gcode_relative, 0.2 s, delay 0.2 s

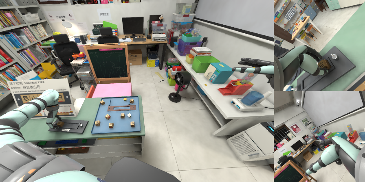R 510 -205 470, 51 85 -16, 86 -52 -2, 81, tips 13 -10 103, 18 89 104, 3 90 105. L 191 661 48, 4 1 -100, 94 34 4, 35, tips 13 -15 105, 18 -63 106, 3 -63 105. Base. Camera 112 30 640, 66 26 -70, 35 -94 -3

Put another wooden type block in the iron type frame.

T2 G91 G1 X0.8 Y-1.2 Z12.6 A0.6 B-0.2 C0.5 S43.5
T2 M100 (thumb) -0.2 2.8 -1.0
T2 M100 (index) 0.0 -3.7 -1.0
T2 M100 (middle) 0.0 -4.2 -0.6
